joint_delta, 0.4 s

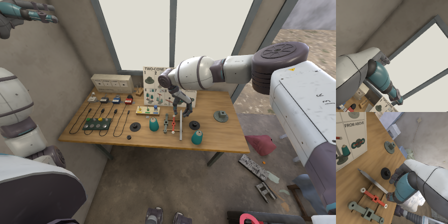R joints 98 6 -117 76 95 -98 144, 620 33 126, -35 7 -93, 14 -98 -13, 34, tips 22 30 154, 30 83 155, 6 84 155. L joints 28 38 42 119 66 -74 69, 579 547 635, 69 -71 -15, -72 -69 -5, 85, tips 21 14 152, 22 -129 153, 8 -55 93. Torso joints 557. Base. Camera 119 15 751, 61 13 -78, 20 -98 0

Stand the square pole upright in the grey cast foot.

R474462464445485476508485t500511498i500492498m500495499 L501500500501501500500499t500500500i501500500m500500500
